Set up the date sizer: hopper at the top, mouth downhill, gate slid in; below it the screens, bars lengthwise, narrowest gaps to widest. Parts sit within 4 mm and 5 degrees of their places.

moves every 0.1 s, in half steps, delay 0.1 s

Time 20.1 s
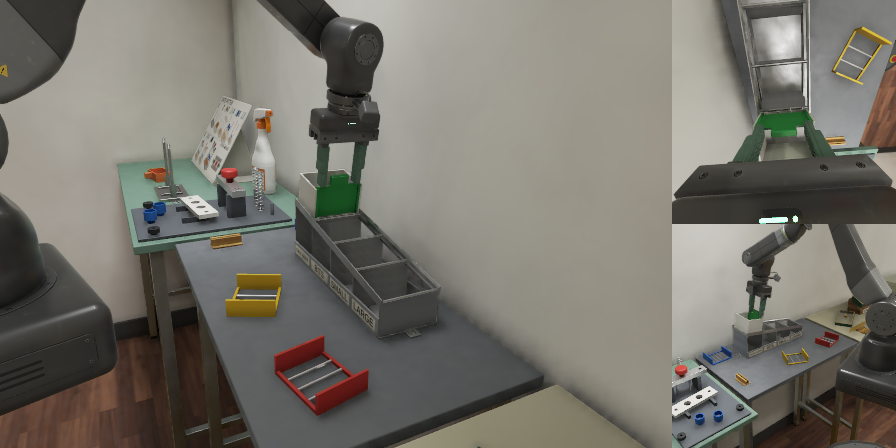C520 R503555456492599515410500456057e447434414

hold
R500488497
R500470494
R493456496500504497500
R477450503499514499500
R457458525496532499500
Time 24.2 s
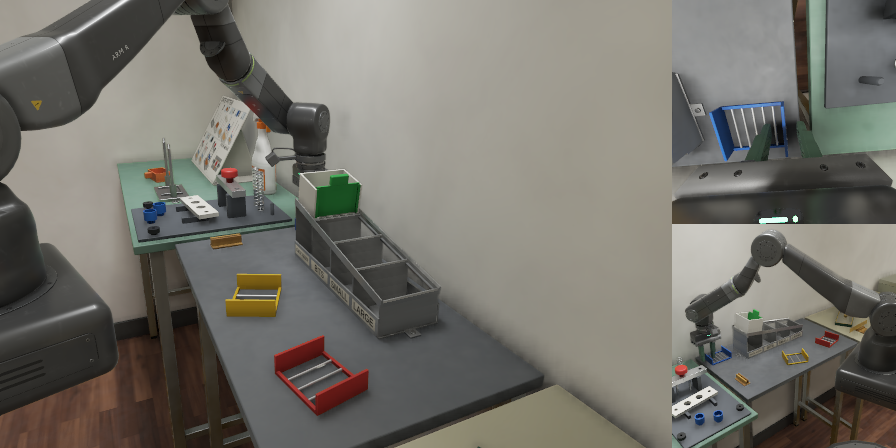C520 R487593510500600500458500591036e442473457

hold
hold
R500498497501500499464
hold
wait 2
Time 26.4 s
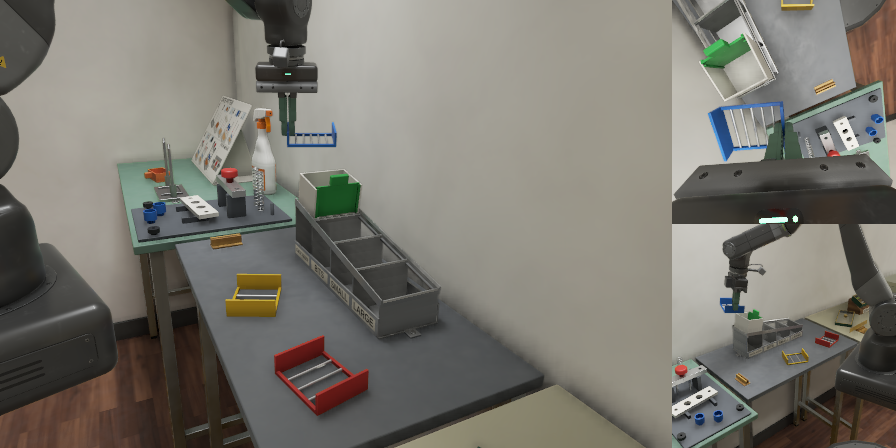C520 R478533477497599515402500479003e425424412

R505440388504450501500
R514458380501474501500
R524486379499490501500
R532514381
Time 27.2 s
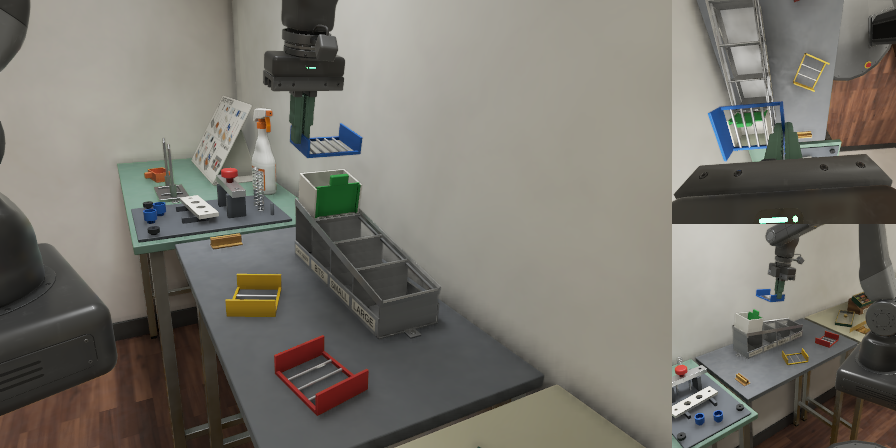C520 R489539435492598516410499456003e431420395

R540612509
R532602524
R521582527
R513556524
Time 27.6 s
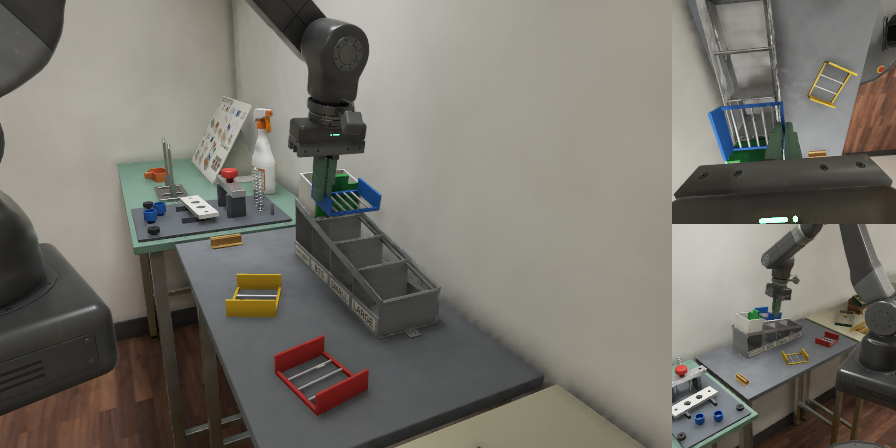C520 R497561439492599515410499456003e447431407

R506530514
hold
R500500500501500499500
hold
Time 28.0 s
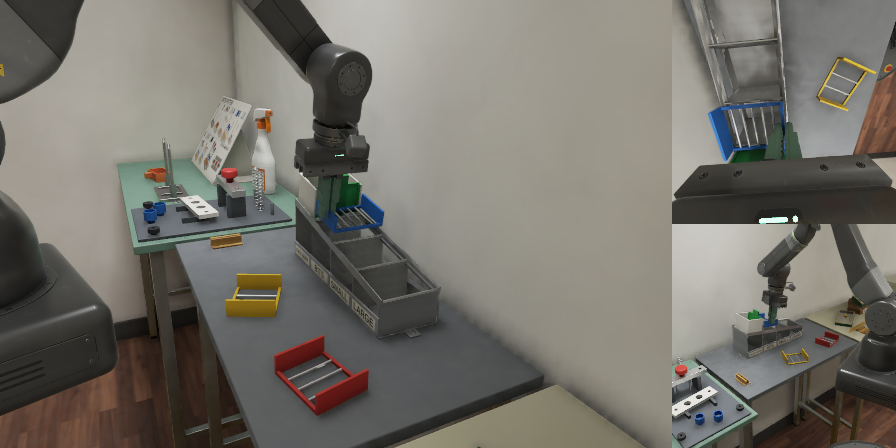C520 R497565441492599515410500456003e449434410

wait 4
R497498500
hold
hold
hold
R497510506
R494522508
R494526508
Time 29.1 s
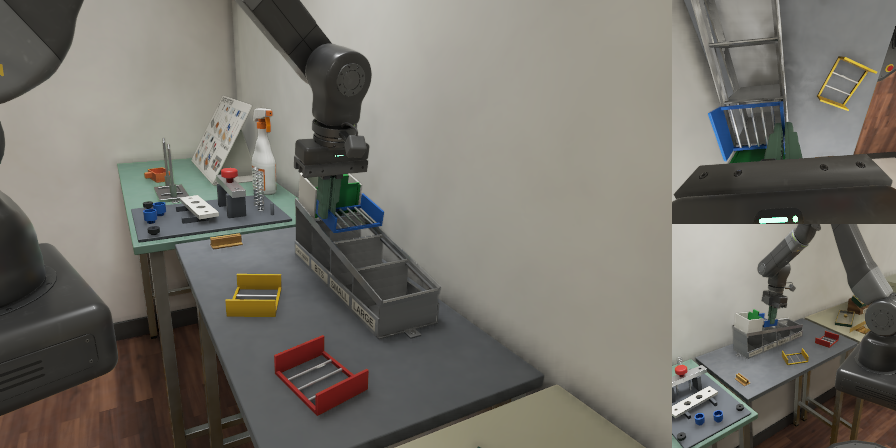C520 R497567442492599515410500456003e450435411

R497520503
R497510500
hold
R499500499
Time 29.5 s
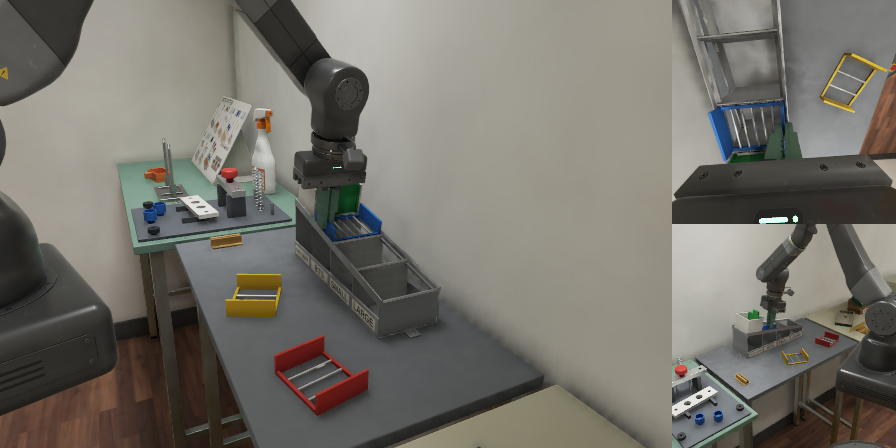C520 R497571442492599515410500456003e452436413

hold
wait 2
R497498500500500500533
hold
hold
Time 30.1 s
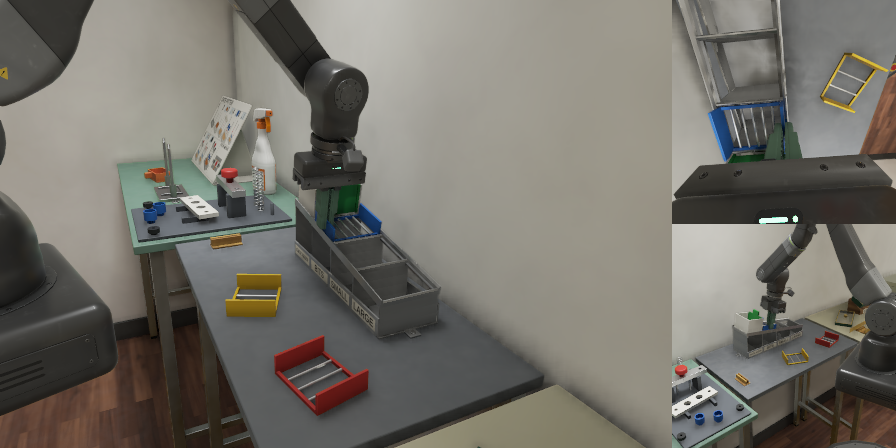C520 R497571443493598516410500456016e452436413

hold
hold
hold
R500490497
R501470493
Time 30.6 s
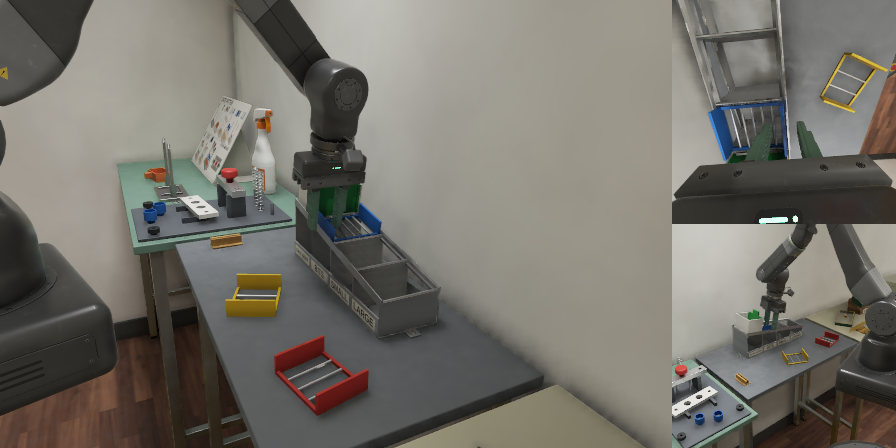C520 R497570442492598516410500456036e451436413

R502458476499510499500
R499460450497526497500
R495476426496544499500
R491496408493560499500
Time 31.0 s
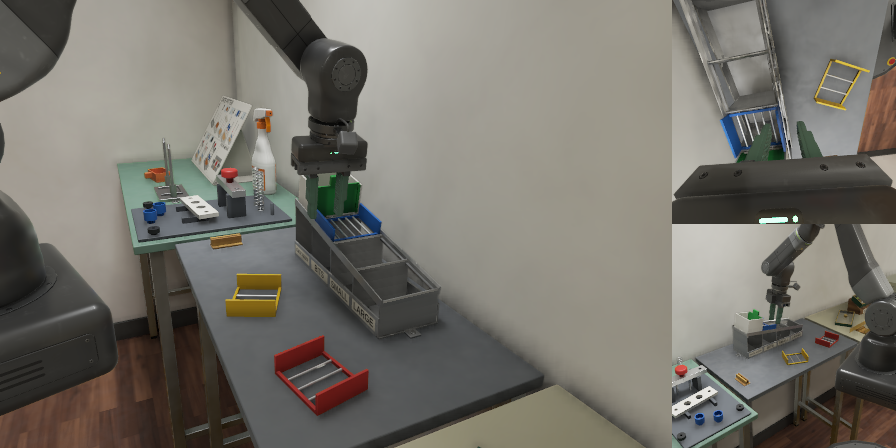C520 R497563433496599515404500473036e447430405

R489514401490570499500
R491522402489574500500
R489526407490574501500
R488528408491574503500
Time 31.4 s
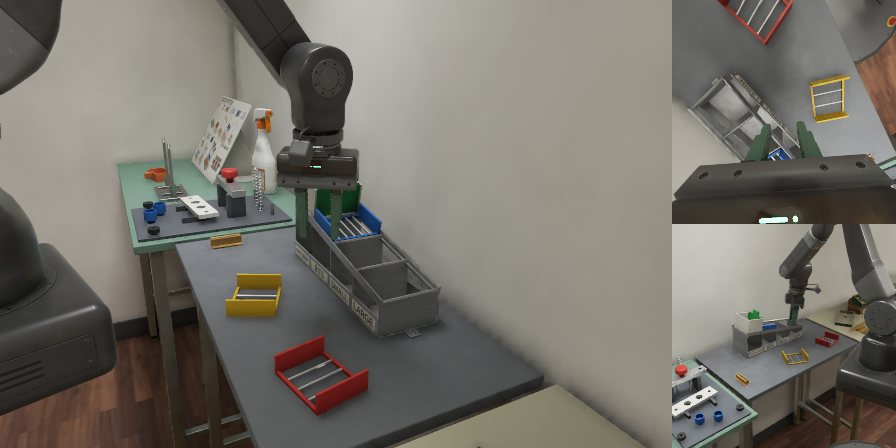C520 R495567412502600508403500526036e448428399

R485534405490574504500
R485540402491574506500
R484542407493564504500
R485540414494546503500
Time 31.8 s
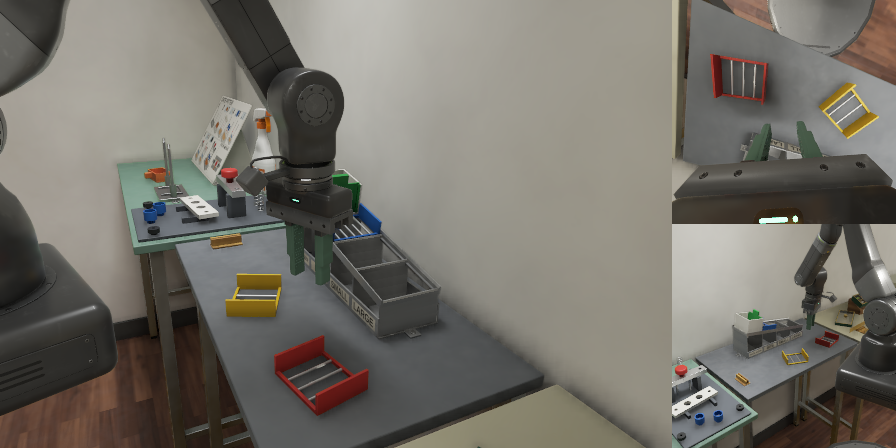C520 R492575392501600502430500571036e455431393

R488536431497528503500
R492530455
R493518476
hold
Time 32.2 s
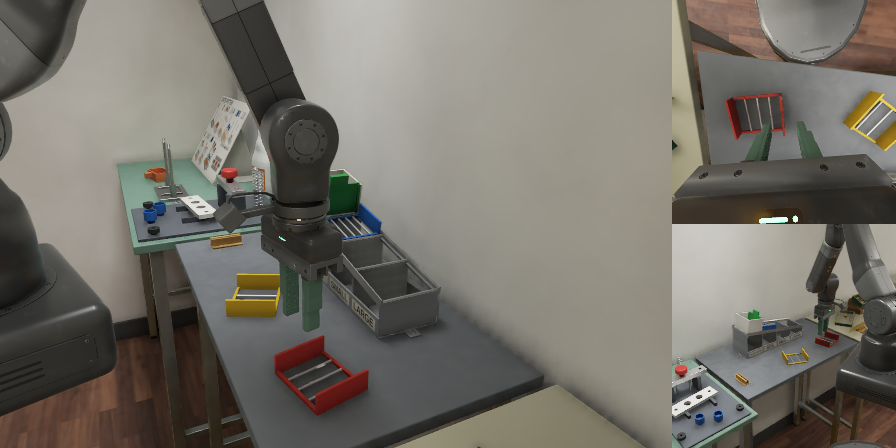C520 R490582381500600501439499579036e463435389

R499500499
hold
hold
hold
R497514500
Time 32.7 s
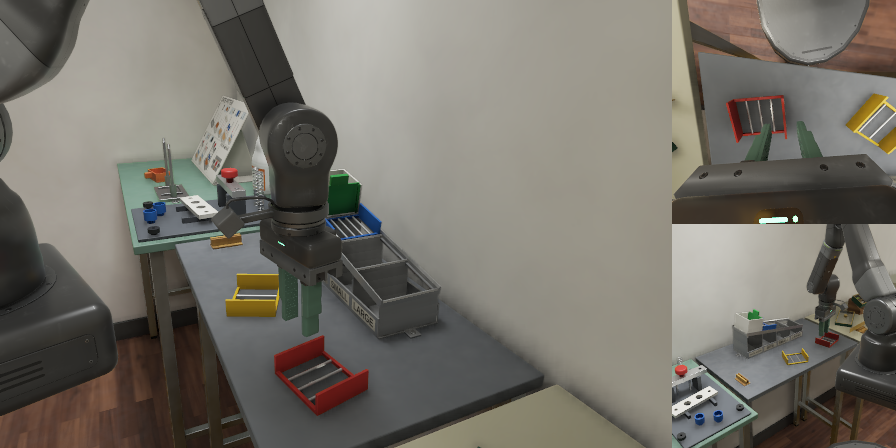C520 R490582381500600501439500579036e463435389

R497530500497500500500
R500540500
R499540501
R499534499
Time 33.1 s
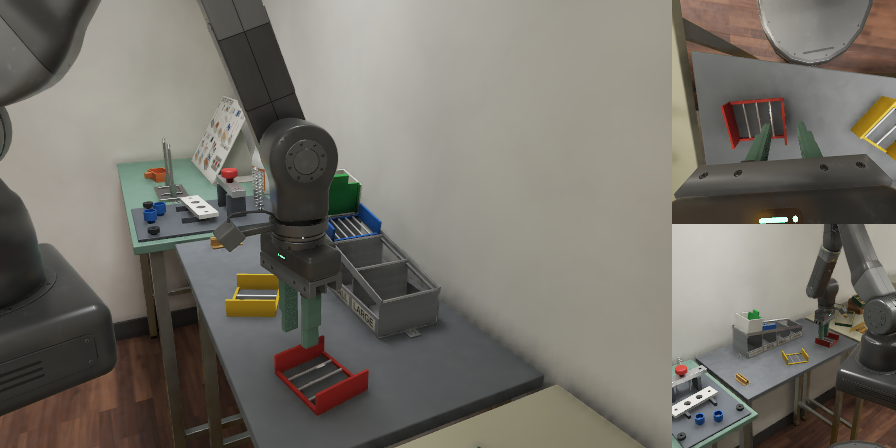C520 R490589381500600499439501579036e469442392

R497526500
R497514500
hold
hold
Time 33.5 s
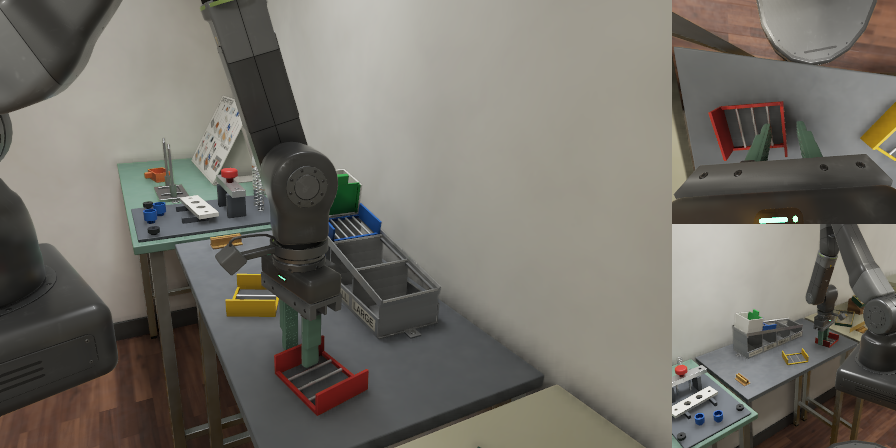C520 R490593381500600499439501579036e473445393

hold
hold
R499498499500500500464
hold
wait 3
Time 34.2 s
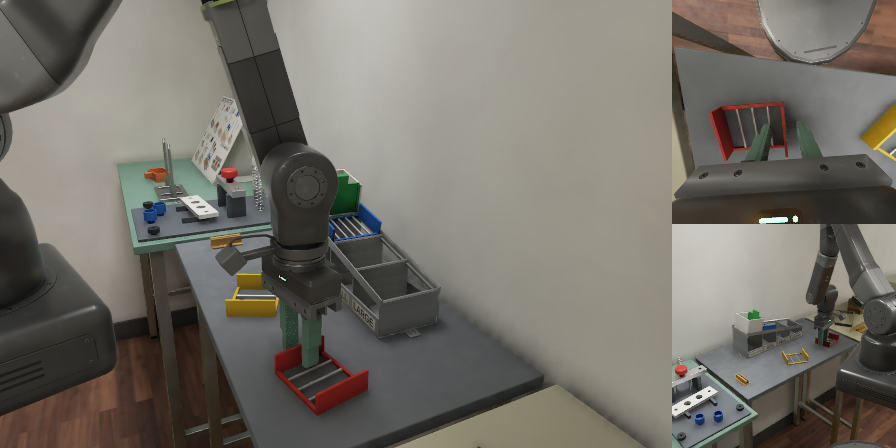C520 R490593381500600499439500579025e473445393

hold
hold
hold
R499488501500498500500
R500466503501494499500
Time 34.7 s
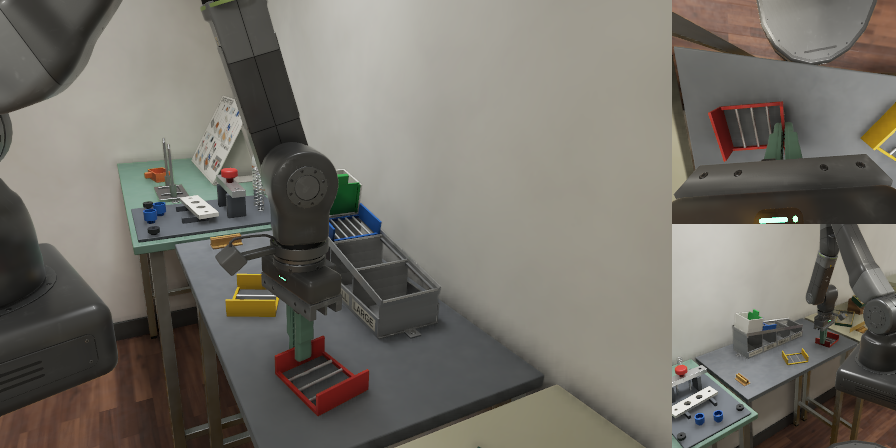C520 R490593381500600499439500579003e472444393

R504446516503478497500
R512432535504454496500
R521430552506436494500
R525436562509426494500
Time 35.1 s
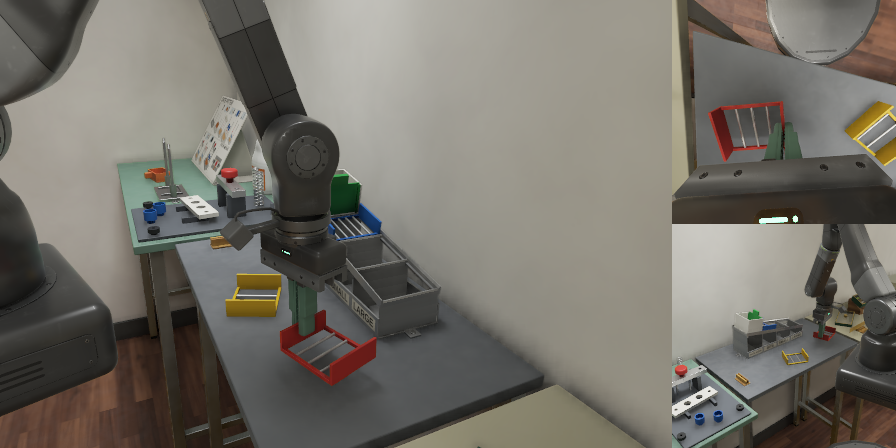C520 R493581386502600502422500562003e460434392

R526448567510422496500
R528456568511422497500
R528462571511422500500
R528464577511420500500
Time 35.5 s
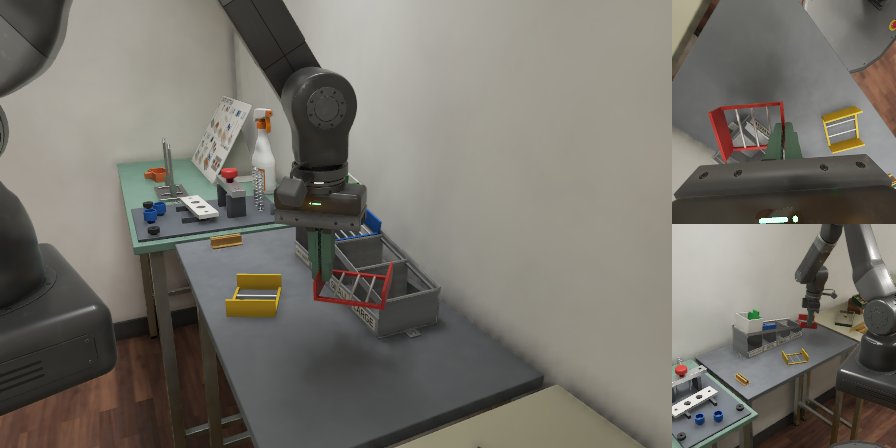C520 R499571401501599510401500510003e454430394

R528472582510426501500
R528484585508438503500
R524500572507458501500
R514514548504480499500
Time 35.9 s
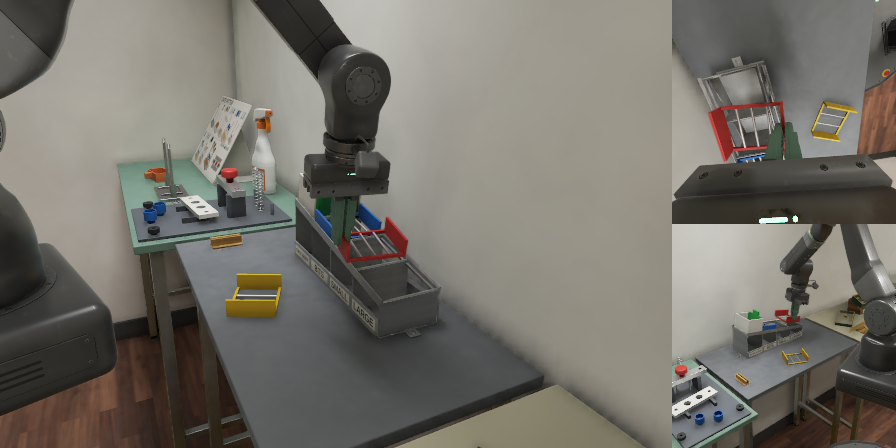C520 R505566418493599515408499461003e456434400

R504516524
R499510507
hold
hold
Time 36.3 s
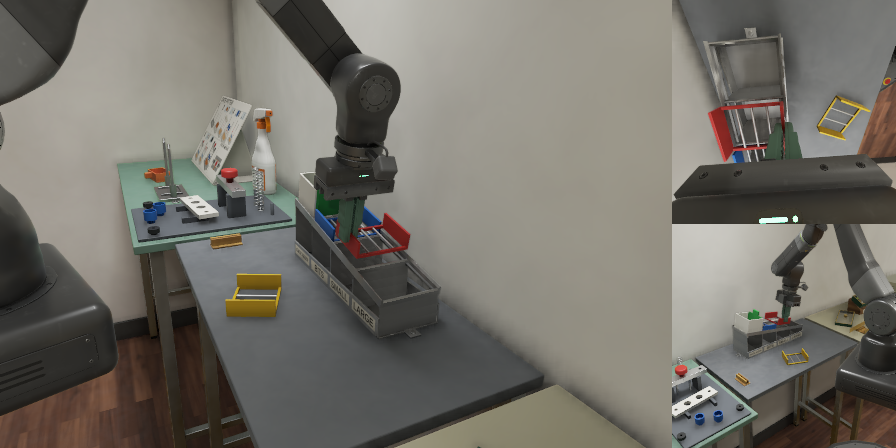C520 R506569423493598516410500456003e457435402

hold
R499498499
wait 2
R497510503
R497522506
R497526506
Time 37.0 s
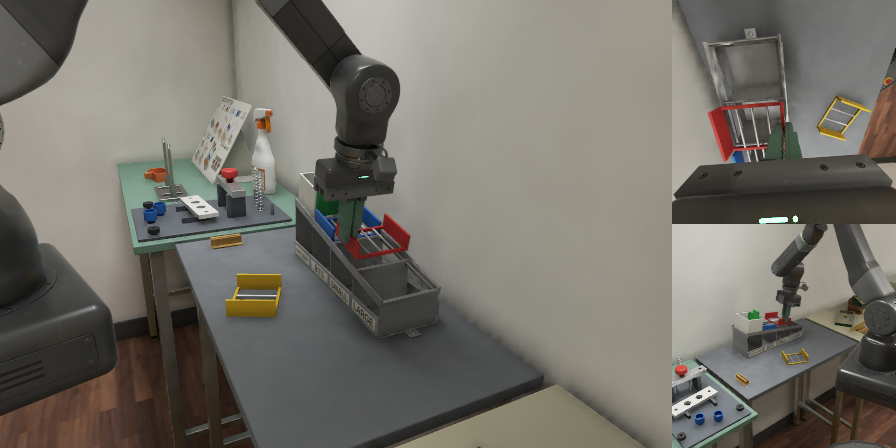C520 R506571423493598516410500457003e459437403

R497520503
hold
hold
R499500499
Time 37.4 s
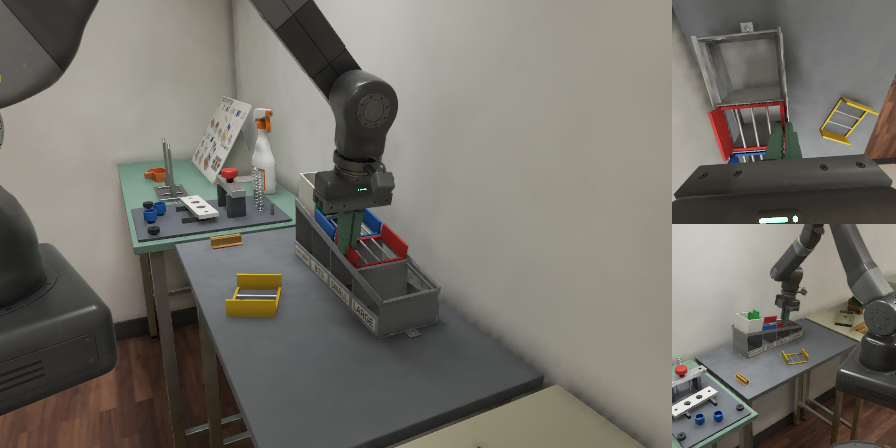C520 R506574424493598516410500457003e460438404

hold
R499500499497500500533
hold
R499498499500500500500
hold
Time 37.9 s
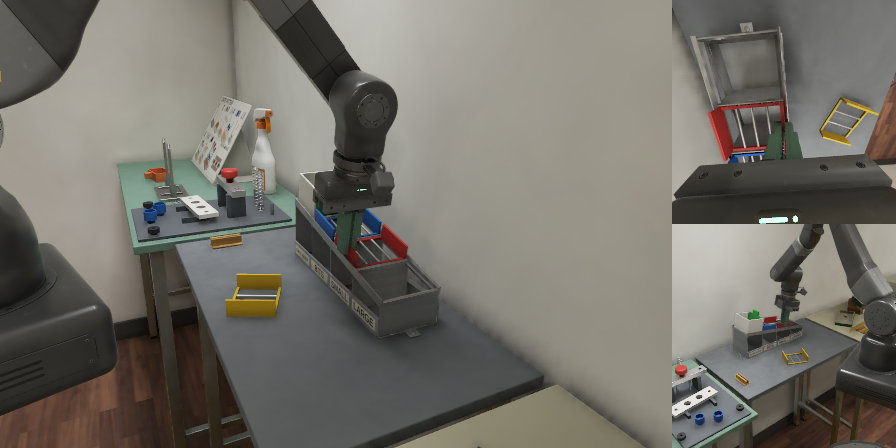C520 R506574424493599515410500457024e460438405

hold
hold
R499496499
R499480496
R497462491500496500500
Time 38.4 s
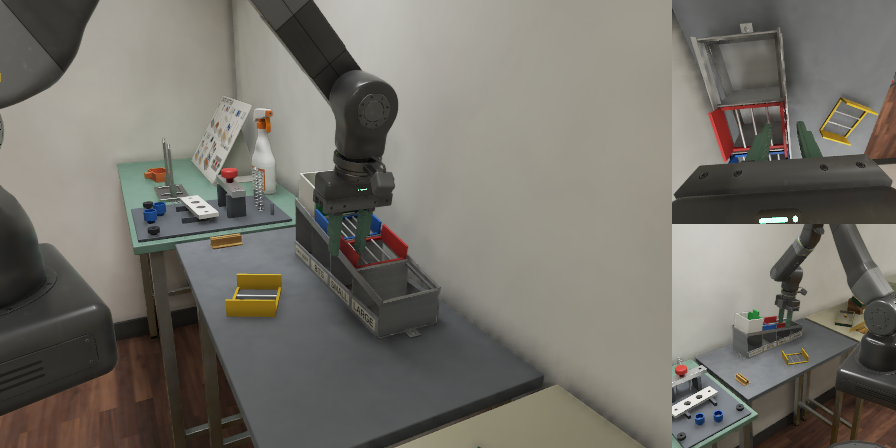C520 R506574424492599515410500457036e459438404

R480456486499482499500
R462464479496466496500
R442484476494448494500
R429504474492436494500
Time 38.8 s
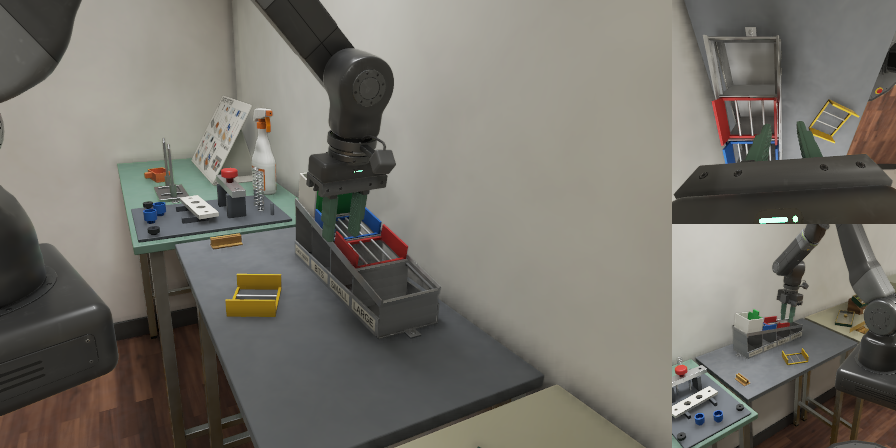C520 R501566420492599512419501441036e452431401

R427518474492430491500
R429526477493428490500
R429532477496428490500
R428536478496430490500
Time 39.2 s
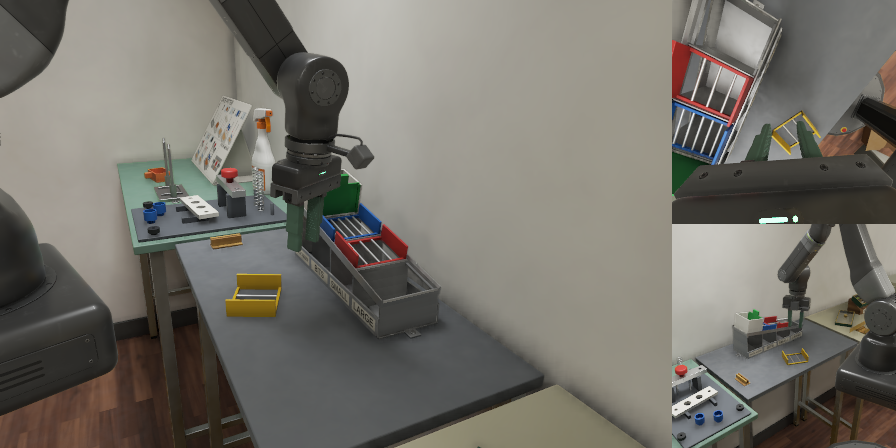C520 R486570415494600503459500409036e447430404

R429540480497438491500
R435542483499450493500
R452536486500472497500
R469526491
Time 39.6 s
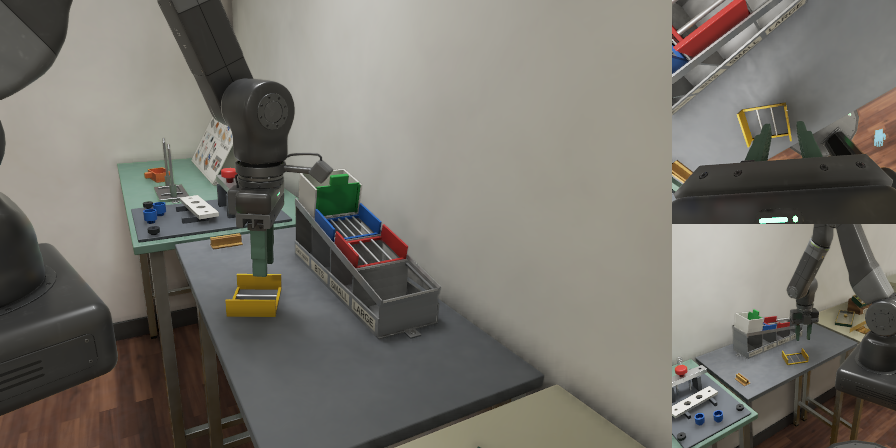C520 R471579411500600500500500400036e446432411

R487514496
R496504499
hold
hold
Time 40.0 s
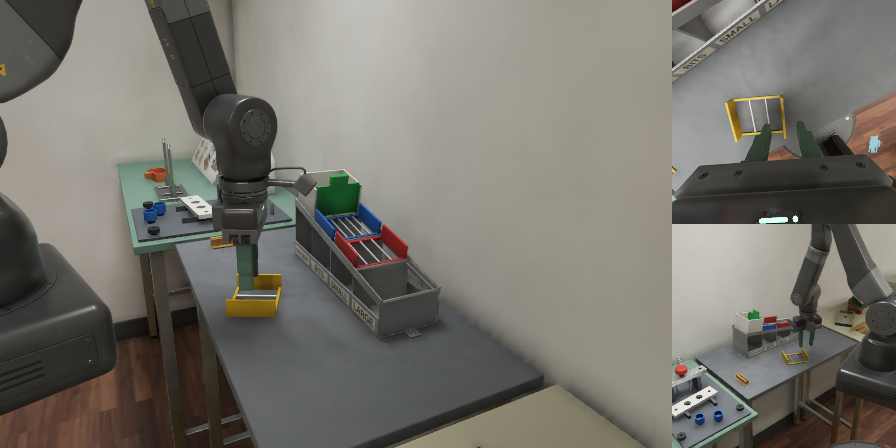C520 R469582410500600500501500400036e447433412

hold
R500514500
R500530500501500499500
R500542500
R500542500
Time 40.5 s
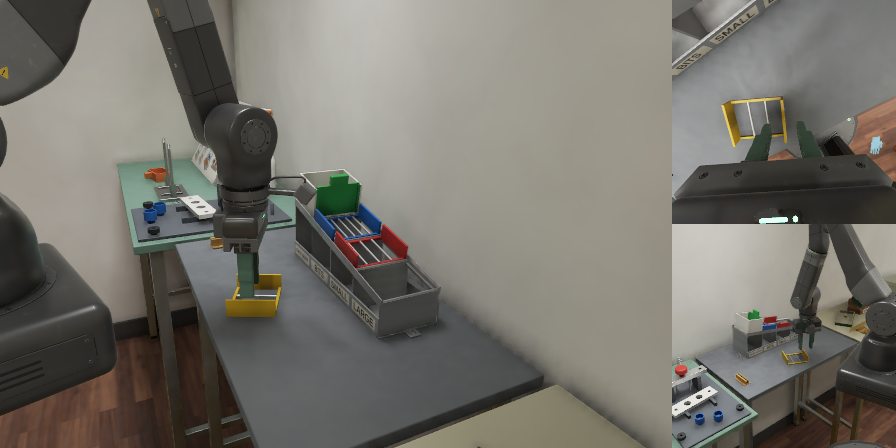C520 R469587411500600500501500400036e451438416

R500536500
R500526500
R499514499
hold
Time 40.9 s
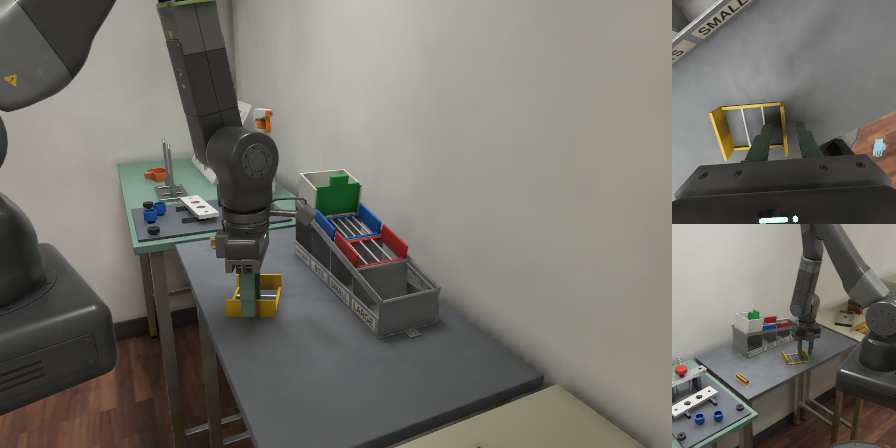C520 R469594411500600500501500400036e456444420

hold
hold
hold
R500498500499502499464
hold
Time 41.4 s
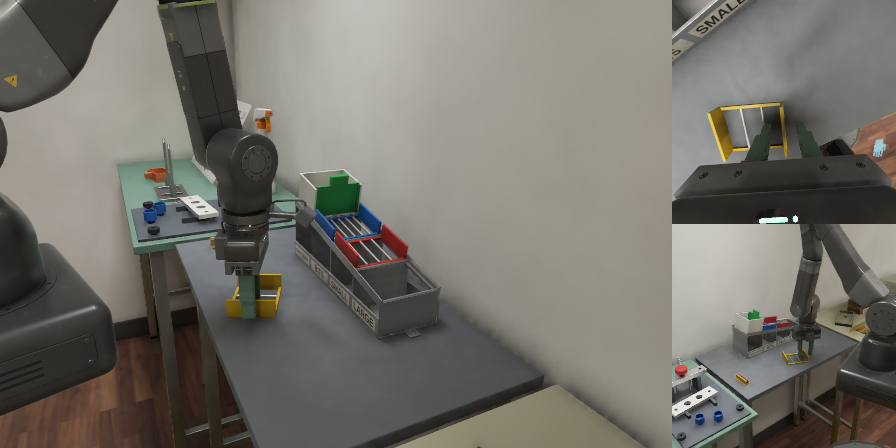C520 R469593411500600500500500400036e456444421

R497498500500500500500
hold
hold
hold
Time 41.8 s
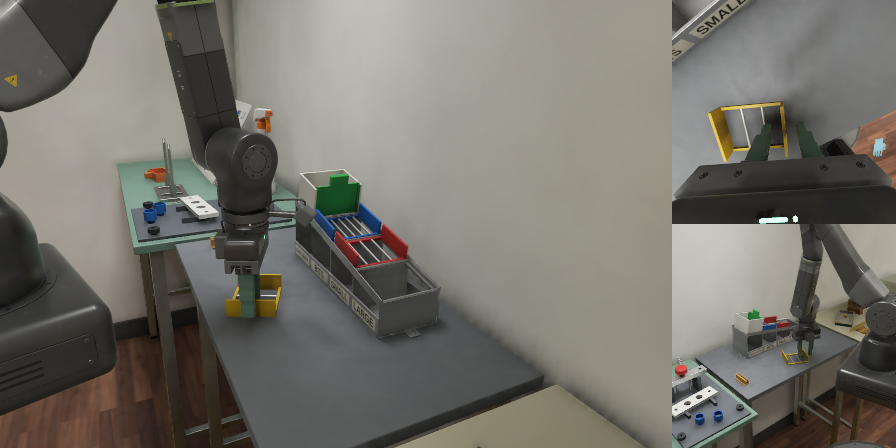C520 R469593411500600500500500400025e456444421

hold
hold
R499488499
R501468499500502500500
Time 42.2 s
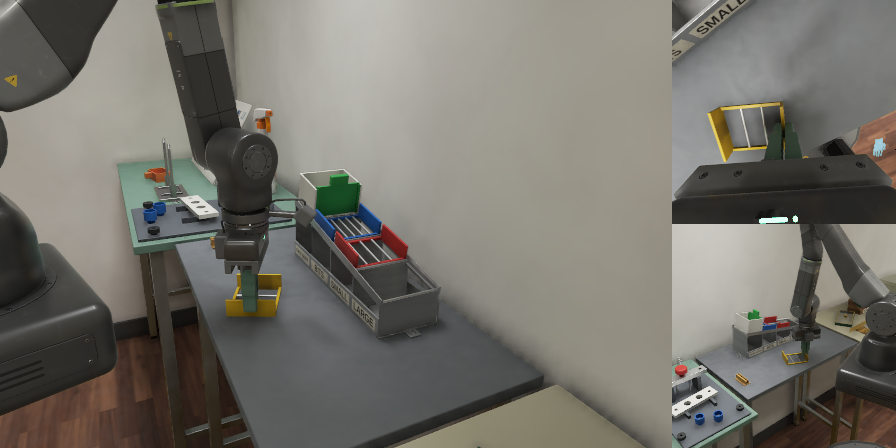C520 R469593411500600500500500400003e455443420

R507442496501512501500
R518418493501526504500
R535404490501540507500
R554402486501552507500
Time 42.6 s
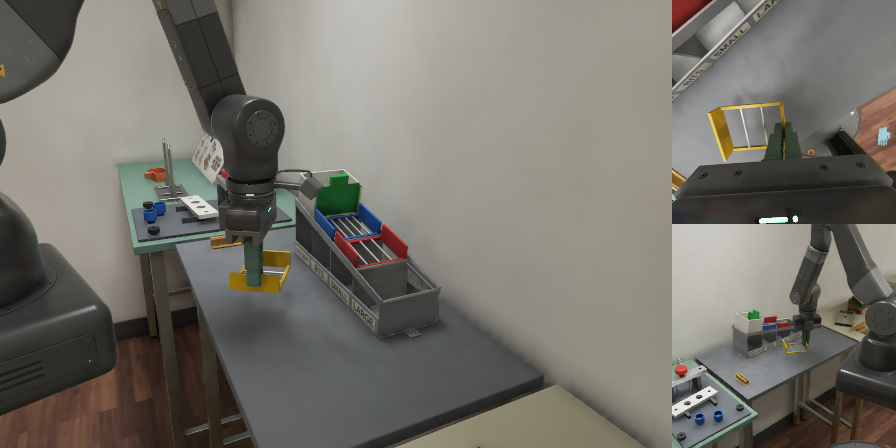C520 R474577410498600501483501402003e446430407

R571408484503560509500
R582416481504566510500
R595430479504566510500
R603448480506566509500
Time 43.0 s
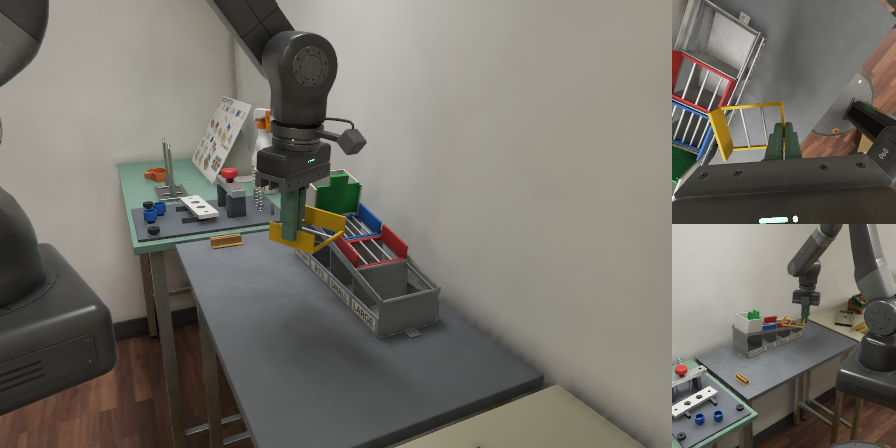C520 R491559406492600506440500420003e443424393

R606476482507560507500
R599510487506552506500
R579544495504542504500
R551572503504530501500
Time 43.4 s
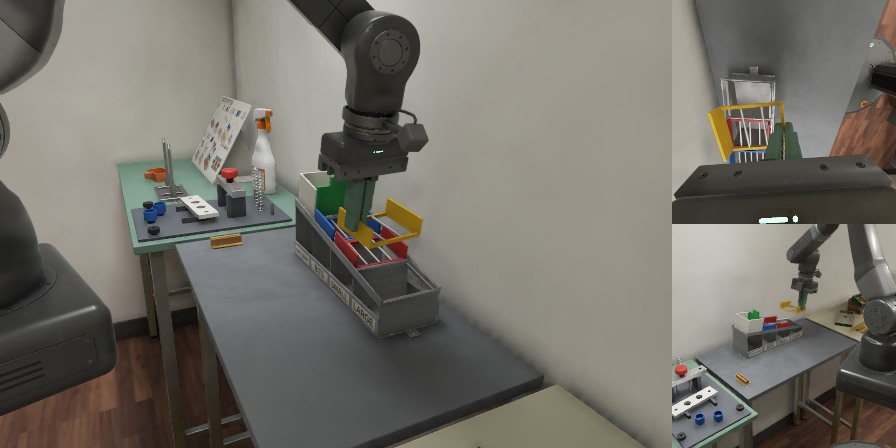C520 R512560403491599514414499450003e457431390

R524574507501518499500
R504556507
R497530506
R496512501
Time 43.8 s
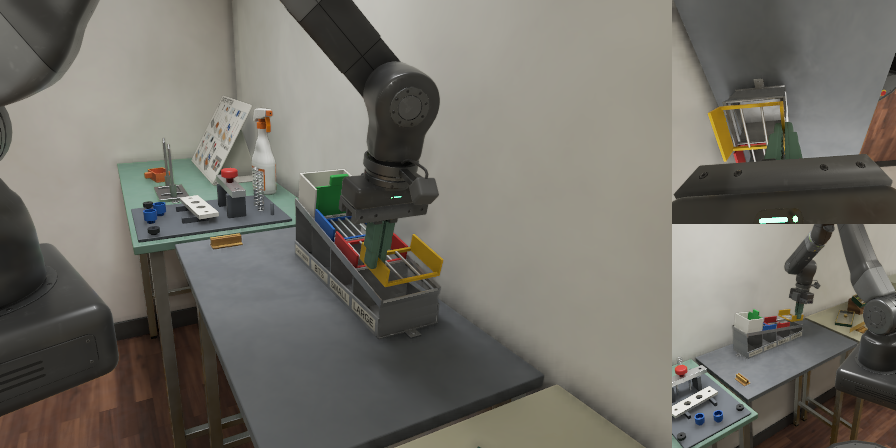C520 R515572404492599515410500457003e466439393

hold
hold
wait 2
R497510506
R496522510
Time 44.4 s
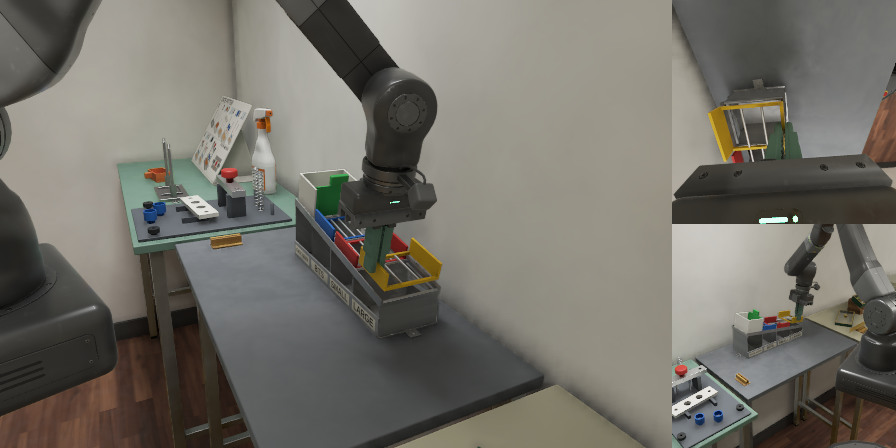C520 R515573404492599515410500457003e466439394

R496526507501500499500
R496520504
R496510501
hold
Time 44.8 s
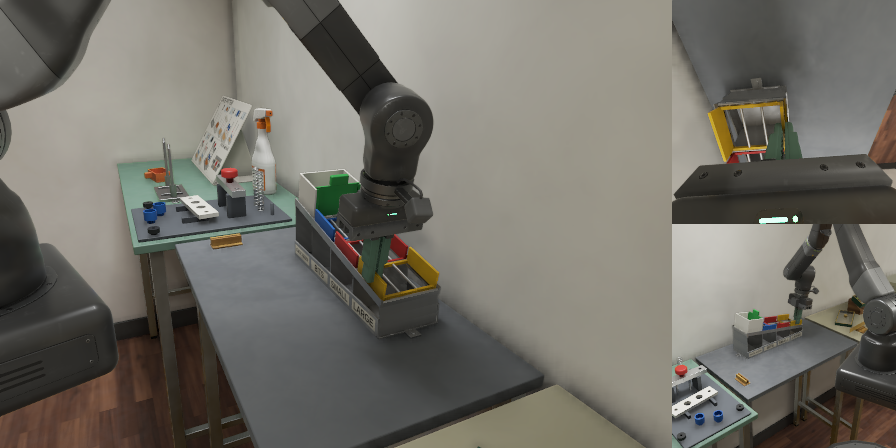C520 R515578406493598516410500457003e469442395

hold
hold
R497500500500500500533
hold
hold
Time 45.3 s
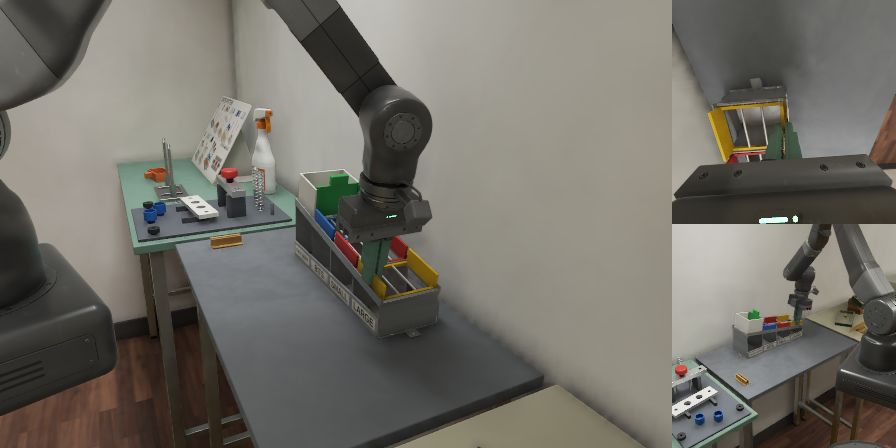C520 R515578406493598516410500457016e469442395

hold
hold
hold
R499486499
R501466496
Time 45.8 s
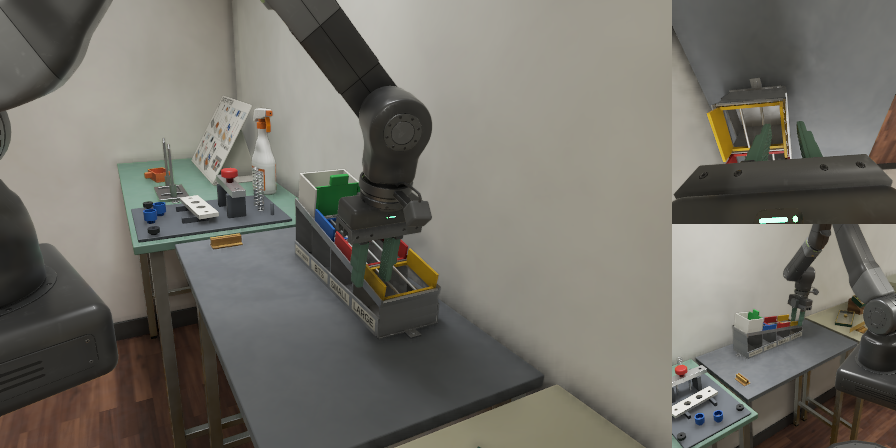C520 R515577406493598516410500457036e468441395

R499438487
R490412479
R480402472
R471406467
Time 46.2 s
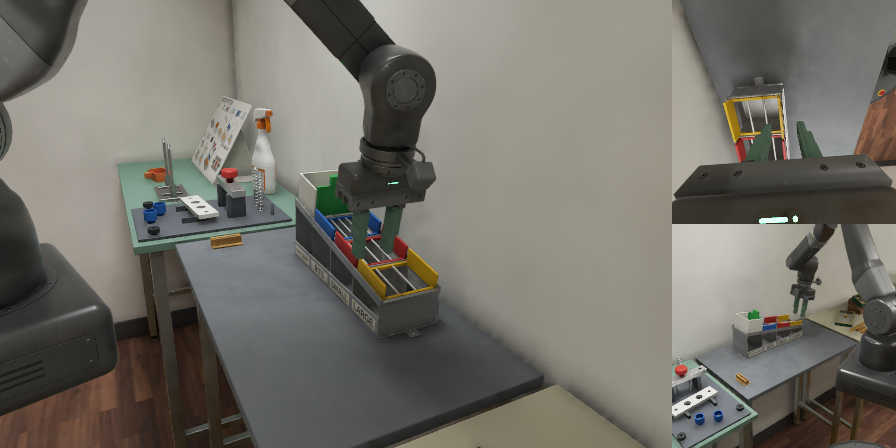C520 R513561402493598516410501457036e458432389

R469424471
R473446479
R483470489
R492488494
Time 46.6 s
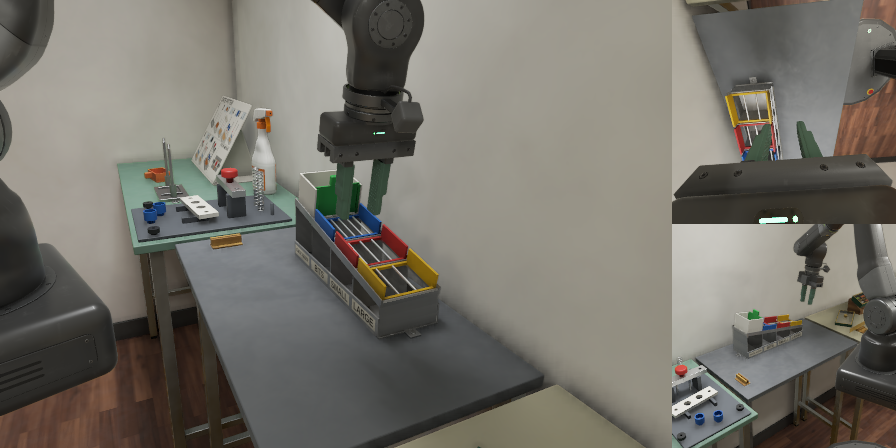C520 R508549397493598516410501457036e447425384

hold
hold
hold
hold
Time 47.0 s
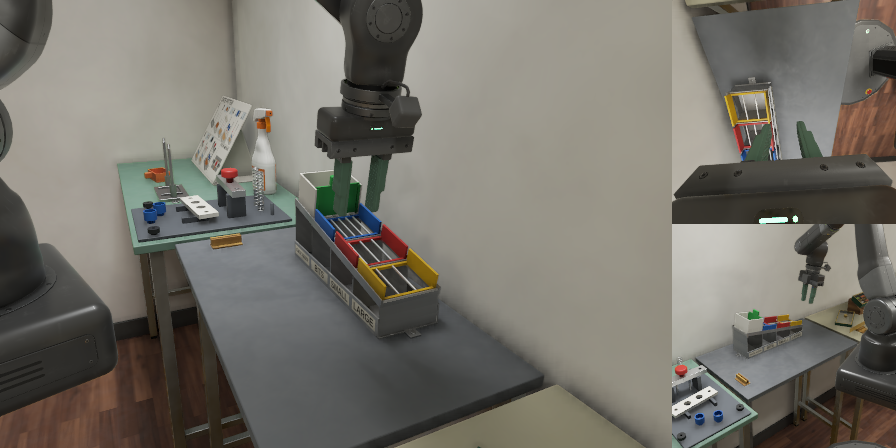C520 R508549397493598516410500457036e447424384

hold
hold
hold
hold
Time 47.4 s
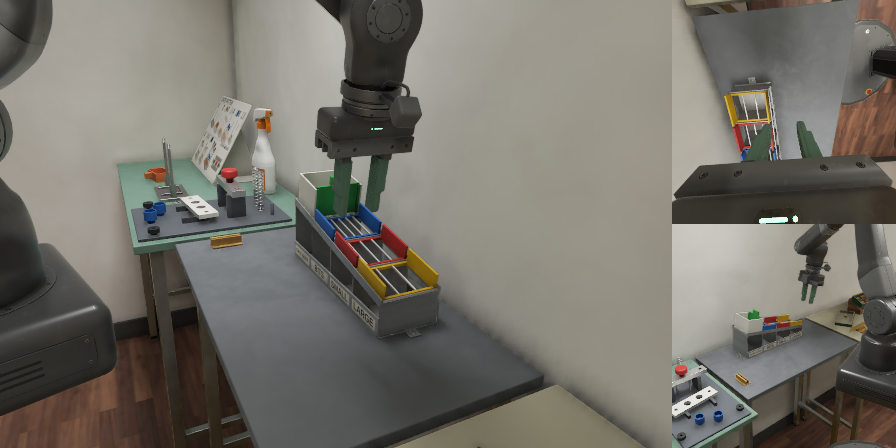C520 R508549397493598516410500457036e447424384

done
